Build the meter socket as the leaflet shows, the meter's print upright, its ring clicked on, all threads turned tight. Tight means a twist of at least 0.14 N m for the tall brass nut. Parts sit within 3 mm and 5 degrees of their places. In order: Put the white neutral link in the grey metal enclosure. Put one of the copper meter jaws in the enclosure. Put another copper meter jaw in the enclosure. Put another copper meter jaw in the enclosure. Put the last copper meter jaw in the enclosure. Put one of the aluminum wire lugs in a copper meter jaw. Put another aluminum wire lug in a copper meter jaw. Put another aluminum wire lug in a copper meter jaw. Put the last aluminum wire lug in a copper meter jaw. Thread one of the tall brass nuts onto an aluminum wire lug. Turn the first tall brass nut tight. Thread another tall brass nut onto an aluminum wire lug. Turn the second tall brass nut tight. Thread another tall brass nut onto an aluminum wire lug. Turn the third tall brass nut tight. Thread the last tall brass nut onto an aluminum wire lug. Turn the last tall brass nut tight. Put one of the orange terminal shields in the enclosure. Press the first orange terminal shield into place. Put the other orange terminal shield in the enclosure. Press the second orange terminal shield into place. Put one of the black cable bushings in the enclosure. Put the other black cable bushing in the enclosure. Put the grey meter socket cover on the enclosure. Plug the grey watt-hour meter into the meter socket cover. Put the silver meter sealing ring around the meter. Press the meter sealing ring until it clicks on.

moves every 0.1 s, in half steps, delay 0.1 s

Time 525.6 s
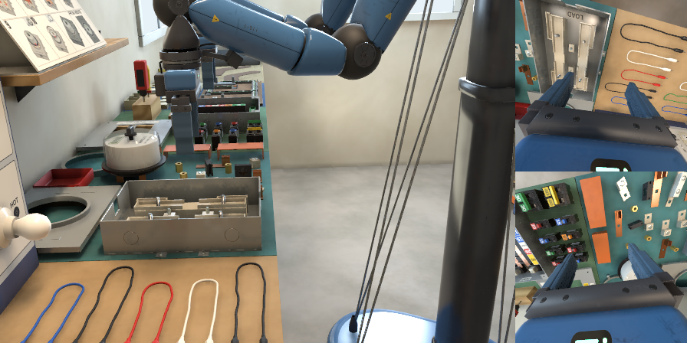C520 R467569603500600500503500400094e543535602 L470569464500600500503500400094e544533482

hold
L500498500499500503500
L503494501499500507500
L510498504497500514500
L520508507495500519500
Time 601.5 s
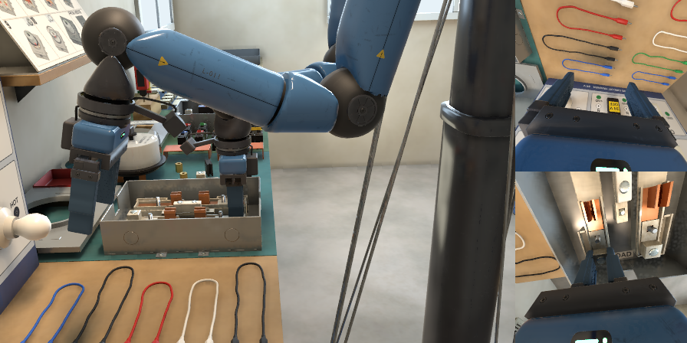C520 R488611480500600500500500600022e549546532 L444575406476597495502495400094e533543424

hold
hold
hold
hold
hold
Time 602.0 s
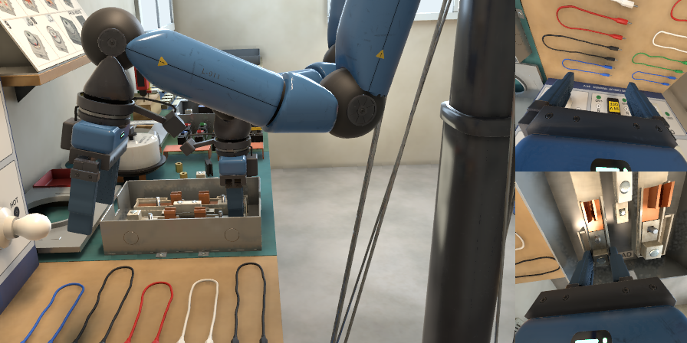C520 R488612480500600500500500600032e549546532 L444575406476597495502495400094e533543424

R501482502
R501462504500502500500
R497456514500510500500
R490458528500520500503
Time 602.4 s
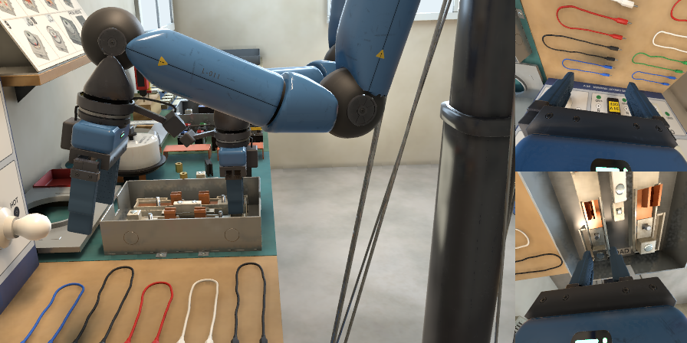C520 R488607480500600500500500600032e549546532 L444575406476597495502495400094e533543424

R480466553502532499500
R475476577502542499500
R470488592500550500500
R467496600500554500500
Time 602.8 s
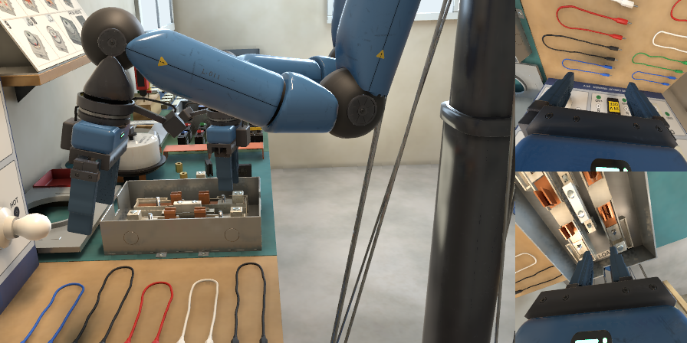C520 R484600494500600500528500596035e551546535 L444575406476597495502495400094e533543424

R466502602502556499500
R466506602503556501500
R464508603503556501500
R464508603500554500500
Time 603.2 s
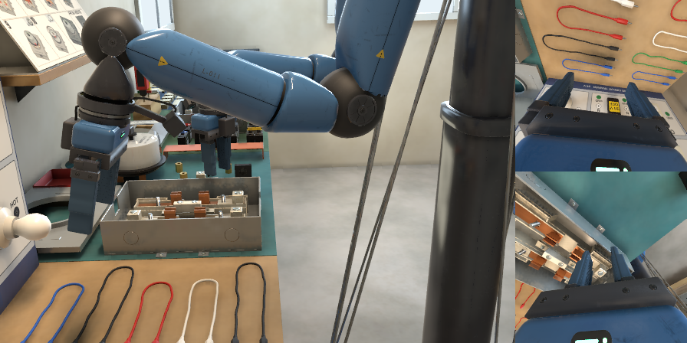C520 R476600517500600500566500575035e553546537 L444575406476597495502495400094e533543424

R464510603500554500500
R466512602503556501500
R466514602503554501500
R466518598503552501500
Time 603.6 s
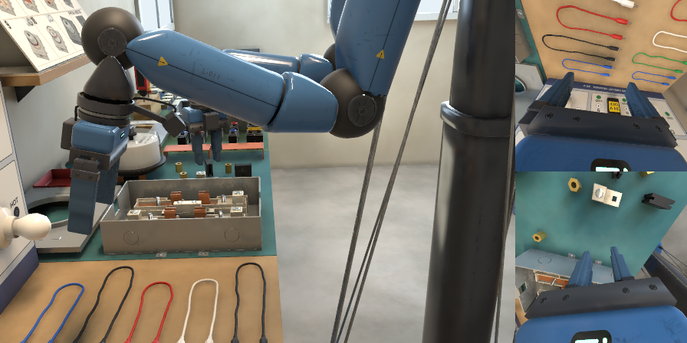C520 R469602539500600499591500542035e549546537 L444575406476597495502495400094e533543424

R470522586502546499500
R476524568502536499500
R484524545503524501500
R489524526503514501500
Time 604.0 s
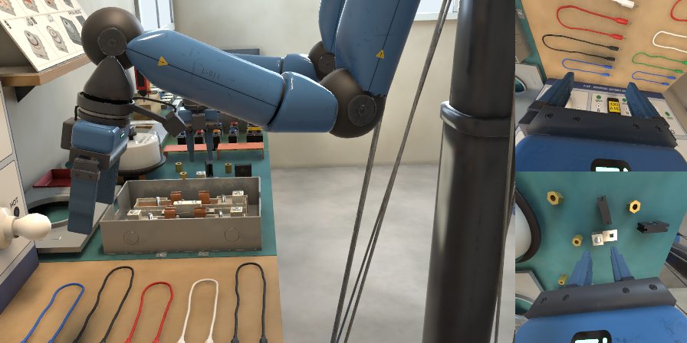C520 R463607556500600499599500512035e541545540 L444575406476597495502495400094e533543424

R496516512
R499508503
R500504500
hold
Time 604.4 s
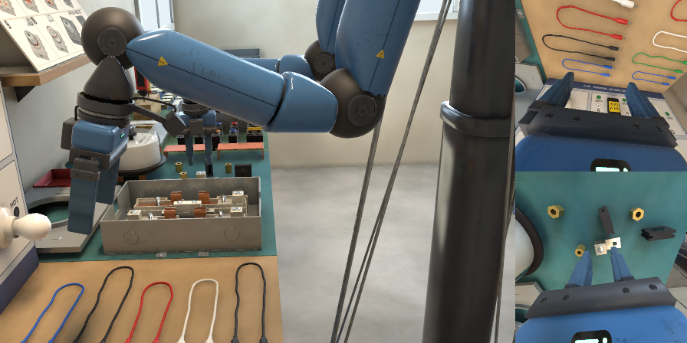C520 R462611559500600500600500507035e539545541 L444575406476597495502495400094e533543424

hold
R500512500500502500500
R500524500
R500530500
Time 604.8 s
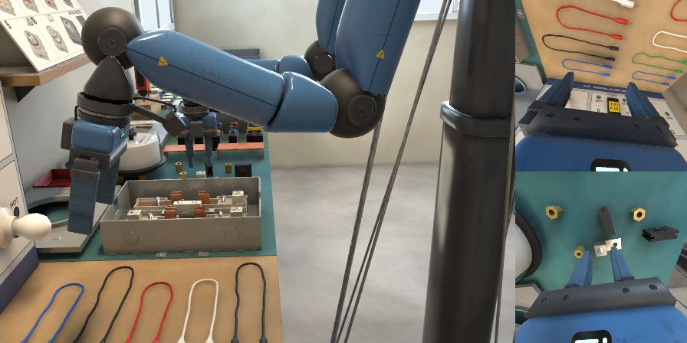C520 R462612559500600500600500507035e539545541 L444575406476597495502495400094e533543424

R500532500
R500528500
R500522500
R500512500
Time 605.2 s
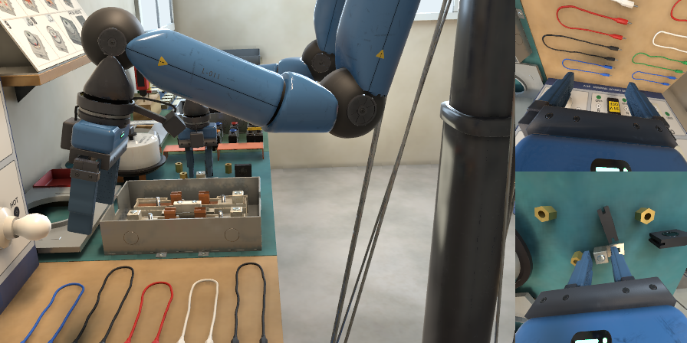C520 R462619559500600500600500507035e538545541 L444575406476597495502495400094e533543424

hold
hold
R502500499500500500464
hold
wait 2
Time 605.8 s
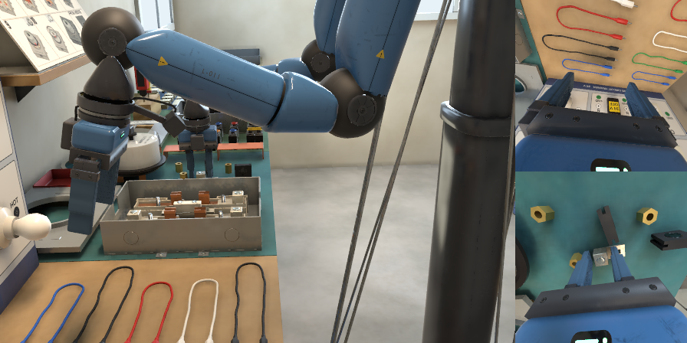C520 R462620559500600500600500507034e538545541 L444575406476597495502495400094e533543424

hold
hold
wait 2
R499480498
R497460493
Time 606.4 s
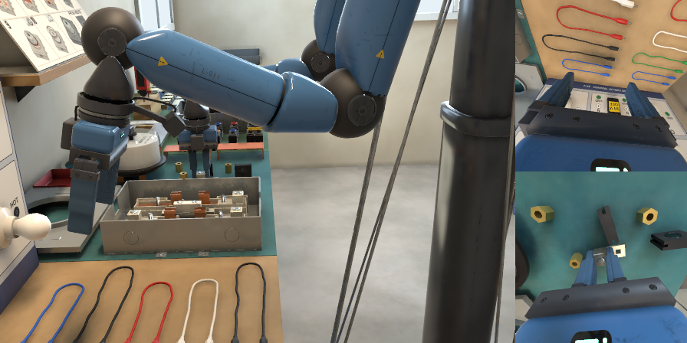C520 R462620559500600500600500507021e538545541 L444575406476597495502495400094e533543424

R491444478500502500500
R483436457
R472440436500502500500
R463450418
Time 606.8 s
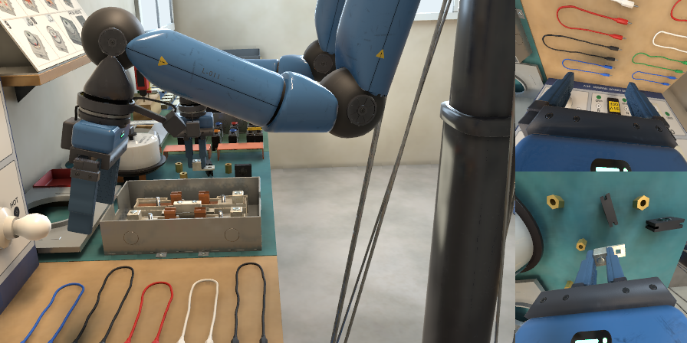C520 R460611555500600500600500506021e538545540 L444575406476597495502495400094e533543424

R461464408498502501500
R459474404498504501500
R460482402
R458488402499502498500
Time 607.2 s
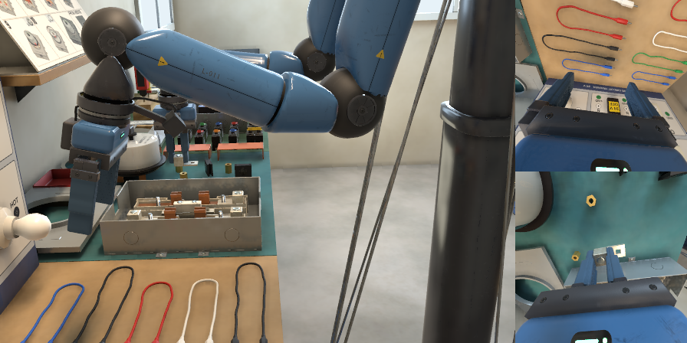C520 R451601534500600501600500504021e531543536 L444575406476597495502495400094e533543424

R460492402498504501500
R461496404498504501500
R465506413
R471512428
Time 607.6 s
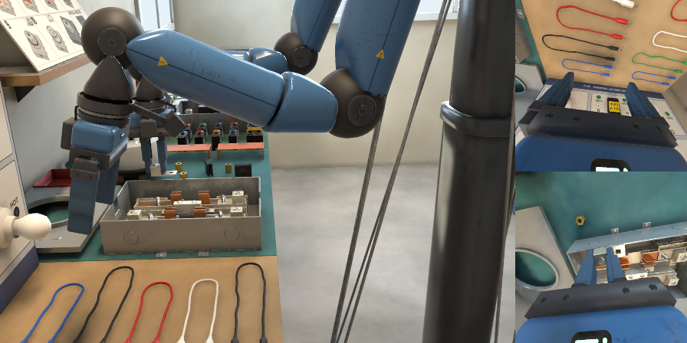C520 R442599512500600500600500501021e520539529 L444575406476597495502495400094e533543424

R481520452498502501500
R490522474
R498516490
R500508500
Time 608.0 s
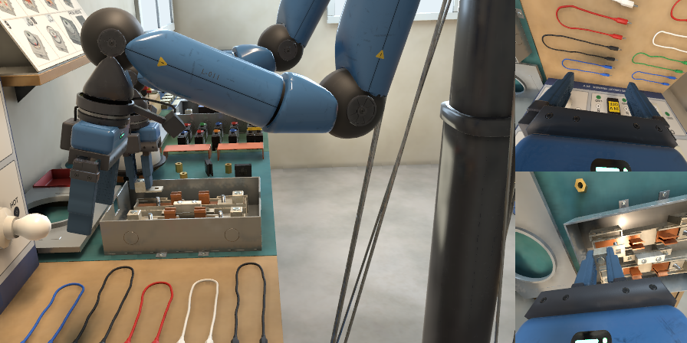C520 R437603500500600500600500500021e513535524 L444575405476597495502495400094e533543424

R501504502
R501502502
hold
hold
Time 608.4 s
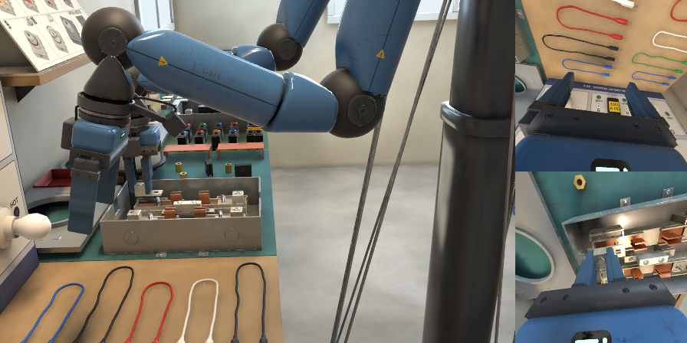C520 R437605500500600500600500500021e513535524 L444575406476597495502495400094e533543424

R501502502
R503506503
R503512503
R501516502
R500518500
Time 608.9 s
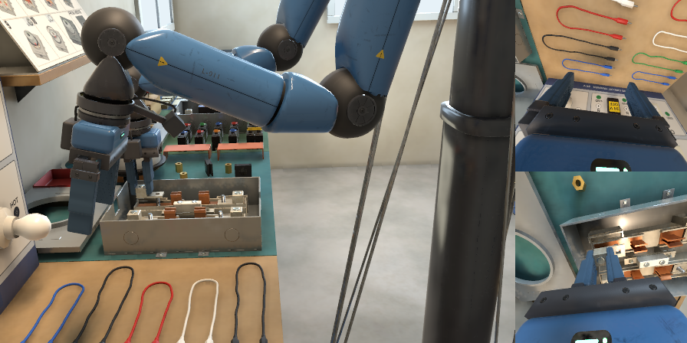C520 R438606501500600500600500500021e513535524 L444575406476597495502495400094e533543424

R500522500
R500520500
R500514500
R500506500
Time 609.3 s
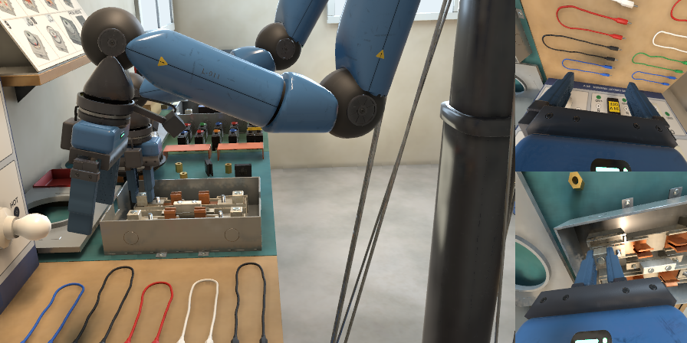C520 R438611501500600500600500500021e512535524 L444575406476597495502495400094e533543424

hold
hold
R500502500500502500510
R500502500500502500508
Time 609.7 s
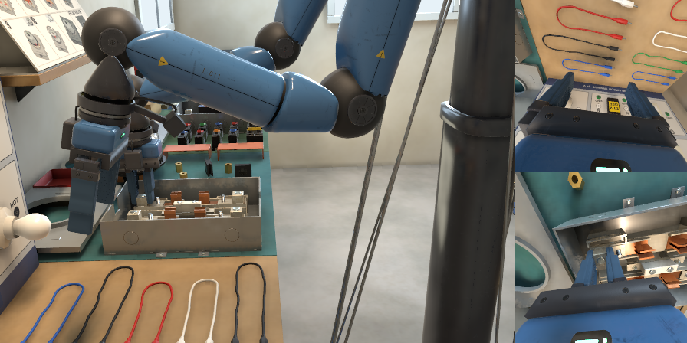C520 R438611501500600500600500500021e512534524 L444575406476597495502495400094e533543424

hold
hold
R500500500
hold
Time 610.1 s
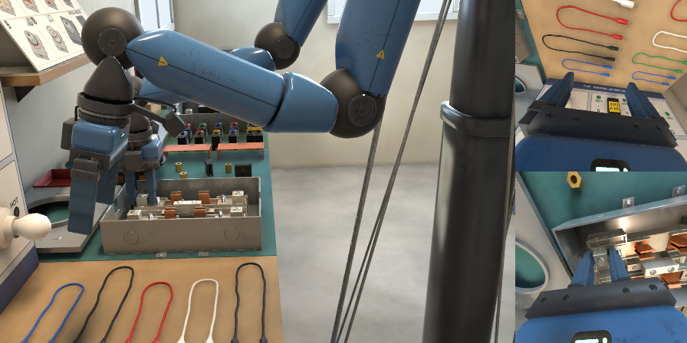C520 R437612501500600500600500499029e512534524 L444575406476597495502495400094e533543424

hold
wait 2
R500482500
R499462503500498500500
R499454513500492500500
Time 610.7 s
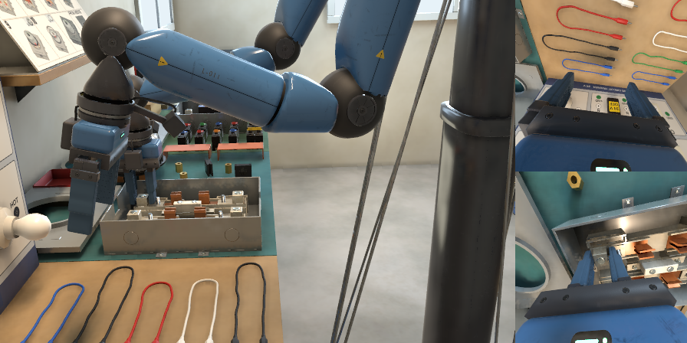C520 R438611501500600500600500499029e512535524 L444575406476597495502495400094e533543424

R499458529500488500503
R495468552500482500500
R491480573500474500500
R490496586500470500500
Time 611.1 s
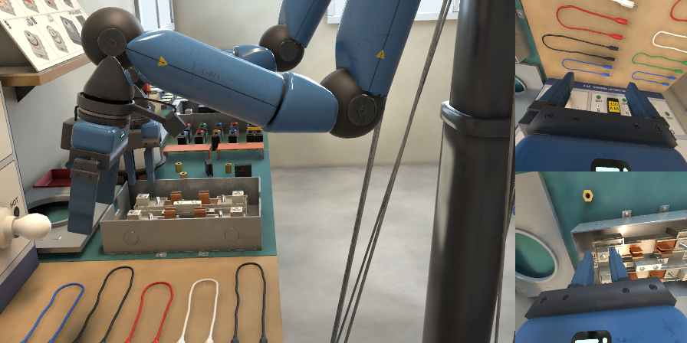C520 R437601507500600500600500509033e514536527 L444575406476597495502495400094e533543424

R488510589502468499500
R490526571502468499500
R493538548500472500500
R497538525500480500500
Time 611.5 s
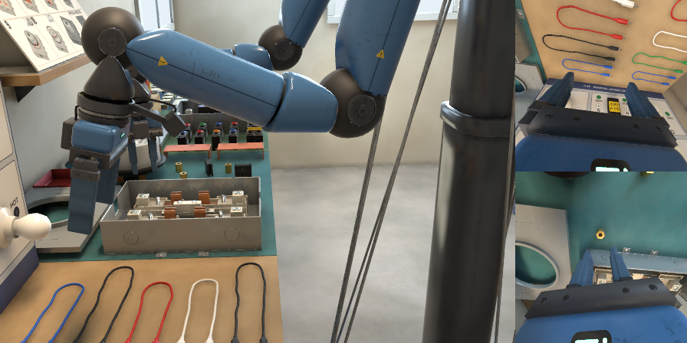C520 R434603525500600500595500532032e513536533 L444575406476597495502495400094e533543424

R500532511501488502500
R501520502501494502500
R500510500
hold
